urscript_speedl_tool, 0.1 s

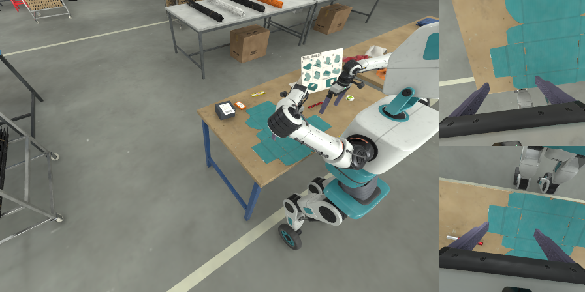R 676 738 901, 0 100 0, -84 0 -54, 128. L 346 738 691, 0 100 0, 85 0 53, 128. Base. Camera 1721, -1 78 63, 100 1 0

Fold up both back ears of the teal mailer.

speedl(in_tool([-0.159, -0.020, 0.135, -0.06, -0.01, 0.00]), a=5) # right
rq_move(80) # right
speedl(in_tool([0.170, 0.015, 0.136, -0.06, -0.01, 0.00]), a=5) # left
rq_move(80) # left
set_base([0.000, 0.000, 0.00])
